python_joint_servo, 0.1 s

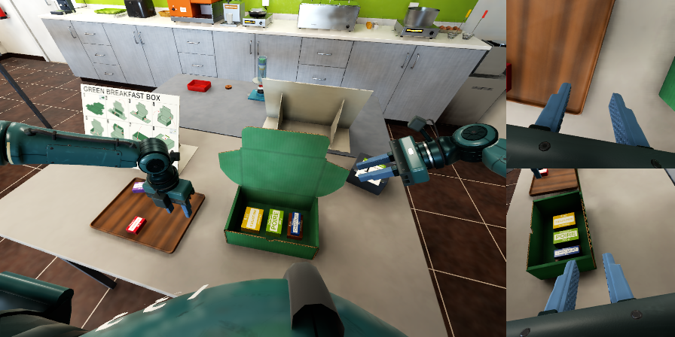R joints 72 51 -82 77 133 -63 -83, 535 -183 217, 4 80 -60, 100 -1 5, 30. L joints 95 61 -123 112 80 -62 50, 392 292 100, 1 -1 -100, -5 -100 1, 47. Torso joints 493. Base. Head 12 45. Camera 109 17 603, 69 15 -71, 21 -98 0
right.servo_j([1.260, 0.892, -1.423, 1.336, 2.318, -1.100, -1.440])
right.gripper.move(0.030)
left.servo_j([1.650, 1.068, -2.148, 1.960, 1.397, -1.076, 0.872])
left.gripper.move(0.047)
torso.move(0.493)
base.move(0.000, 0.000, 0.000)
head.move(0.211, 0.786)

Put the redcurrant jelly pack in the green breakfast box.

right.servo_j([1.263, 0.893, -1.423, 1.338, 2.318, -1.101, -1.438])
left.servo_j([1.639, 1.238, -2.145, 1.931, 1.393, -1.081, 0.669])
left.gripper.move(0.052)
torso.move(0.492)
head.move(0.208, 0.784)
